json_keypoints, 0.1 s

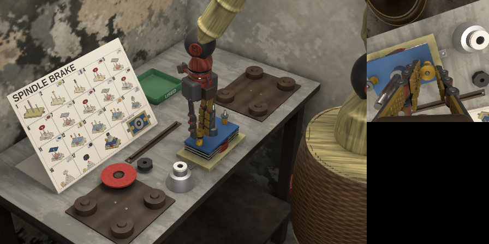R 477 -51 110, 0 0 -100, 63 78 0, 27. Base. Camera 223 1225 1072, 19 -79 -58, -97 -22 -1
{"arm": {"points": [476.5, -51.0, 229.7, 461.9, -69.2, 109.7, 491.2, -33.0, 109.7]}, "base": [0.0, 0.0, 0.000]}

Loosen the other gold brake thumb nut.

{"arm": {"points": [477.0, -51.7, 230.2, 459.6, -78.1, 110.2, 494.2, -25.7, 110.1]}}
